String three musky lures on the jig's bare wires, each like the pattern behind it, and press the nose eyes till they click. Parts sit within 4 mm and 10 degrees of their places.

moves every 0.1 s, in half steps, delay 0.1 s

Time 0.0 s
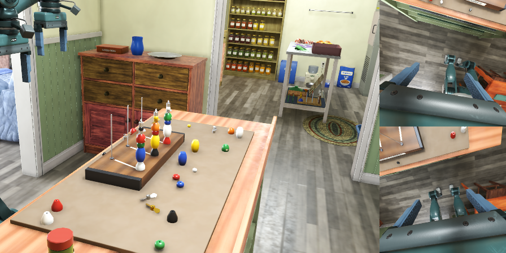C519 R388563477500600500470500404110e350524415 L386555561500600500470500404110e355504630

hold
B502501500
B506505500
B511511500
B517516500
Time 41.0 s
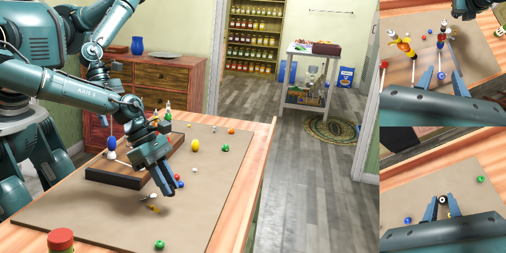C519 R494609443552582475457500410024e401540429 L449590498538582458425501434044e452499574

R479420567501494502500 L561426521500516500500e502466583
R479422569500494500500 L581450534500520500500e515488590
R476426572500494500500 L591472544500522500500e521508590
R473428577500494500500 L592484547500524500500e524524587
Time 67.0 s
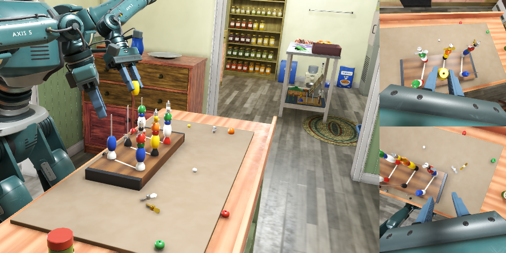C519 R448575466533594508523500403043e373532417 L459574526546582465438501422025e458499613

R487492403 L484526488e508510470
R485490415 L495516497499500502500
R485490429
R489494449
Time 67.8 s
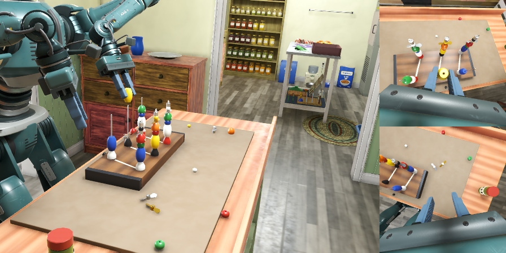C519 R443572441533594508523500403043e354534416 L456578524546582465439500421025e460501605

hold
L500502500
L500506500
L500508500
L499508498
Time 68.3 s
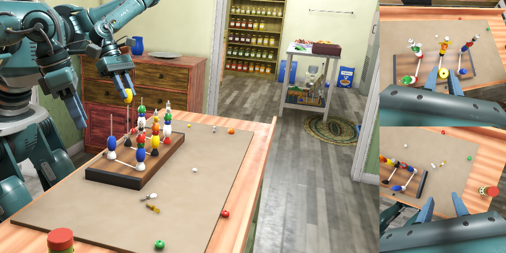C519 R443572441533594508523500403043e354534416 L456579524546582465439500421025e460501605

L499508498
L500508500
L500508500
L500510500
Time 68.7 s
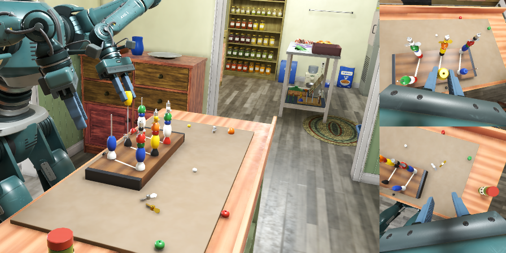C519 R443572441533594508523500403043e354534416 L456581523546582465439500421025e460502604

hold
hold
L500500500
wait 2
L500516500
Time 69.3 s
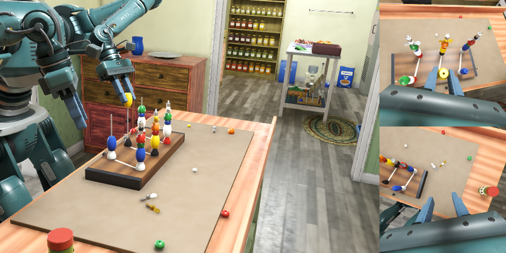C519 R444572441533594508523500403043e354534416 L456582523546582465439500421025e461503603

L500532500
L500548500
L500562500e513536475
L500568500e512540471
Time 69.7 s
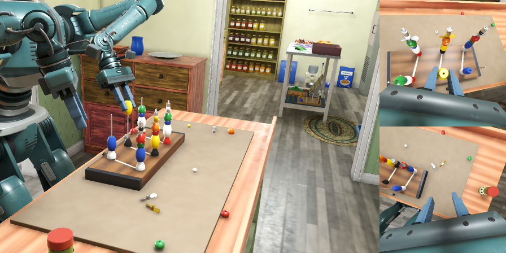C519 R444572441533594508523500403043e354534416 L456590523546582465439500421025e463508601

L500566500
L498558501
L499550502
L500534500
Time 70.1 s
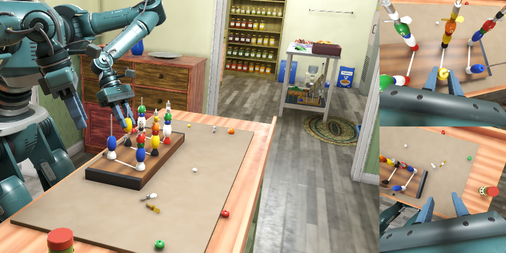C519 R444572441533594508523500403043e354534416 L455603523545582465439500421025e466517596

L500522500500500500519
hold
L500502500
hold
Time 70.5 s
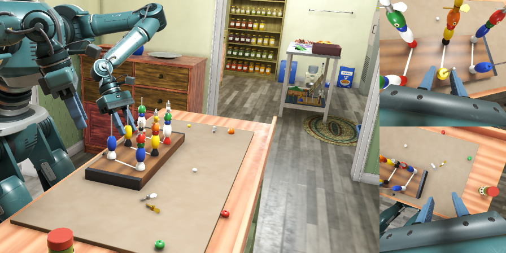C519 R444572441533594508523500403043e354534416 L455608523545582465439500421041e467522595

hold
hold
L500480500e493478498
L501456502
L499428504
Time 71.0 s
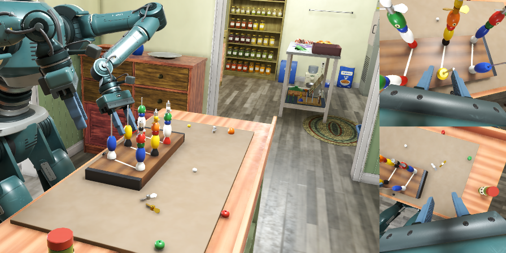C519 R444572441533594508523500403043e354534416 L455606523546582465439500421044e466520595

R500500500 L500410513502500499500
L501402523e474428552
L503408537e471436569
L514426559504500505500e468454595
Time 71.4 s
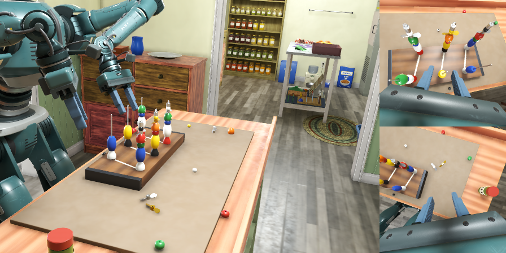C519 R444572441533594508523500403043e354534416 L456588526546582466439501421044e462506603

L528448577507500510500e466474615
L539468586510500514500e465496617
L544484591513500517500e466514609
L547496592514500519500e467524598
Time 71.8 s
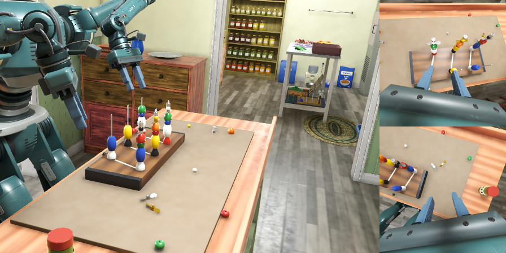C519 R443572441533594508523500403043e354535416 L461575542541586470439501421044e455500627

L549502592514500519500
L551504591512500513500
L551502591509500508500
L549500592
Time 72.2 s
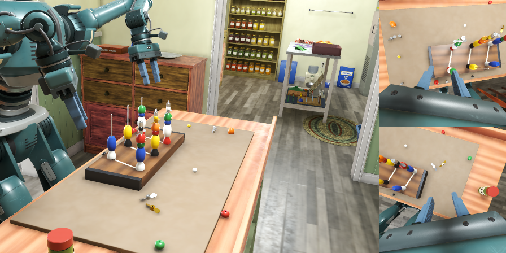C519 R444572441533594508523500403043e354534416 L472575562529593479439501421044e448507647

L549498592
L546498590
L546496590
L541494580
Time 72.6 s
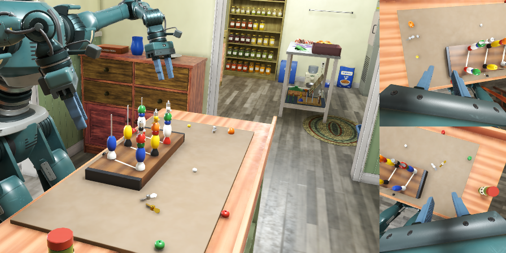C519 R443572441533594508523500403043e354534416 L482575582527594480439501421044e438518662

L535494567
L525494549
L516496531
L508498512
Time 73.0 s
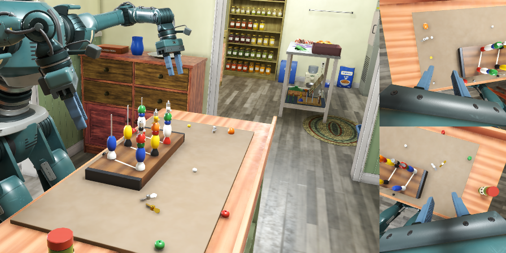C519 R443572441533594508523500403043e354534416 L490573597527594480439501421044e431525669

L503500503
hold
hold
B500500504
B500500516
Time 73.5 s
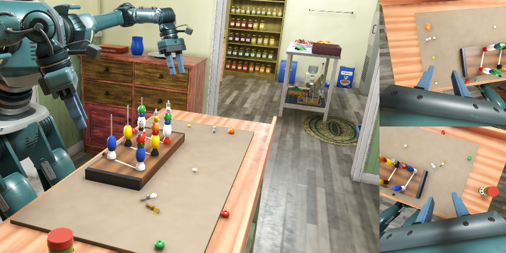C519 R443572441533594508523500403043e354534416 L491573599527594481439502421044e430526669

B500500533
B500500549
B500500560
B500500565
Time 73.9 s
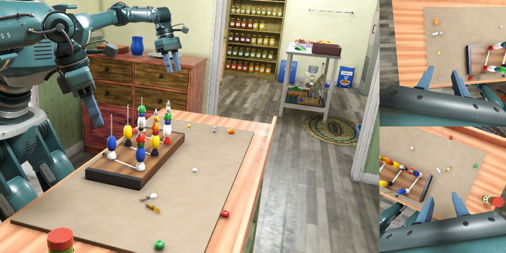C519 R453572448533594511532500405043e367534416 L486573610529594484447502415044e419526675

B500500564
B500500559
B500500548
B500500534
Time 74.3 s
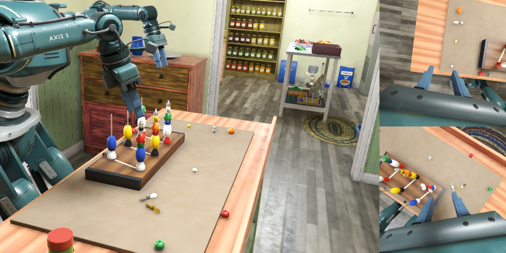C519 R471572468530594517549500413043e393534419 L473573633532594489464502407044e394526683

B500500516
hold
hold
R517510491500502500494 B500500501
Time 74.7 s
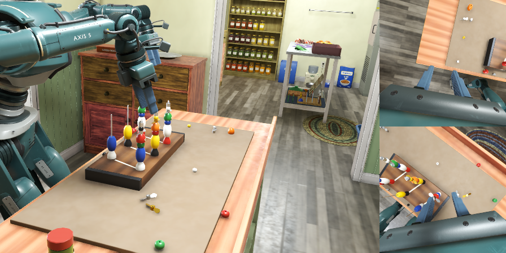C519 R477572475529594519555500416043e402534421 L467573640532594491470502405044e386526685

R535522482500508500500
R558536469502518498500
R574544458502526496500
R577550456500532498500
